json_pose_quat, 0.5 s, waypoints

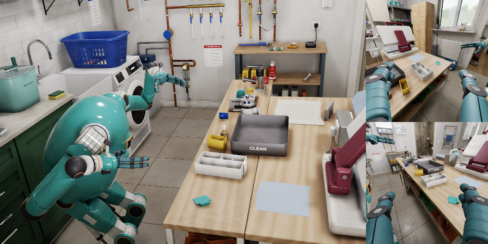R 256 -358 225, 70 66 -26, 70 -71 6, 126, tips 0 -75 146, 12 74 147, -12 74 147. L 374 182 311, 46 -87 -19, -88 -47 -3, 126, tips 0 75 145, 12 -74 147, -12 -74 147. Base. Camera 534 -1565 899, -6 91 -41, 100 3 -8
{"right": {"position": [0.256, -0.358, 0.225], "rotation": [0.208, -0.727, -0.316, -0.574], "gripper": 0.126, "thumb": [0.000, -0.075, 0.146], "index": [0.012, 0.074, 0.147], "middle": [-0.012, 0.074, 0.147]}, "left": {"position": [0.374, 0.182, 0.311], "rotation": [0.320, 0.656, -0.406, 0.551], "gripper": 0.126, "thumb": [0.000, 0.075, 0.145], "index": [0.012, -0.074, 0.147], "middle": [-0.012, -0.074, 0.147]}, "base": [0.000, 0.000, 0.000]}

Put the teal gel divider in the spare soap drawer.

{"right": {"position": [0.256, -0.357, 0.225]}, "left": {"position": [0.374, 0.183, 0.311]}, "base": [-0.006, -0.014, 0.009]}
